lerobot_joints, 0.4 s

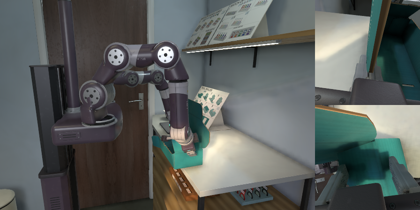R joints 20 35 40 101 -76 -54 72, 455 -147 985, 49 66 -57, -1 -65 -76, 79. L joints 13 84 -7 86 -104 -76 12, 500 74 952, 6 -95 -30, -99 -3 -10, 6. Torso joints 823. Base. Camera 115 -953 1363, 22 95 -22, 98 -22 0
{"right_j1.pos": 20.4, "right_j2.pos": 35.0, "right_j3.pos": 40.4, "right_j4.pos": 101.4, "right_j5.pos": -76.1, "right_j6.pos": -54.5, "right_j7.pos": 71.8, "right_grip.pos": 84, "left_j1.pos": 13.0, "left_j2.pos": 83.8, "left_j3.pos": -7.3, "left_j4.pos": 85.7, "left_j5.pos": -104.3, "left_j6.pos": -76.5, "left_j7.pos": 12.2, "left_grip.pos": 7, "t1.pos": 822.6, "forward.pos": 0.0, "left.pos": 0.0, "turn_left.pos": 0.0}

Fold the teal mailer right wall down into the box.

{"right_j1.pos": 6.8, "right_j2.pos": 25.0, "right_j3.pos": 47.5, "right_j4.pos": 100.4, "right_j5.pos": -58.5, "right_j6.pos": -33.6, "right_j7.pos": 61.4, "right_grip.pos": 81, "left_j1.pos": 12.7, "left_j2.pos": 85.2, "left_j3.pos": -9.9, "left_j4.pos": 86.9, "left_j5.pos": -104.3, "left_j6.pos": -76.0, "left_j7.pos": 12.1, "left_grip.pos": 0, "t1.pos": 824.1, "forward.pos": 0.0, "left.pos": 0.0, "turn_left.pos": 0.0}
